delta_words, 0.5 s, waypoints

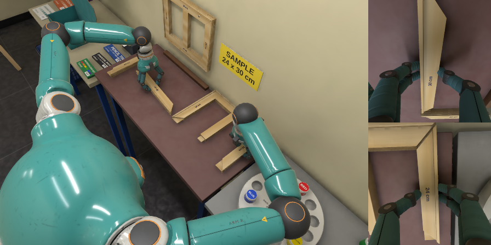R 221 840 496, 16 98 9, 63 -3 -78, 29, tips 0 -24 145, 12 22 146, -12 22 146. L -135 842 820, 9 99 -11, 83 -1 55, 29, tips 0 23 144, 12 -23 146, -12 -23 146. Base. Camera 863, 0 81 59, 100 0 0

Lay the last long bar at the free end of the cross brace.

R right 8 away 7 tipaway 0 close 15t500525489i500480492m500480492 L right 1 up 6 away 1 close 15t500469485i500527489m500528489 B500500500
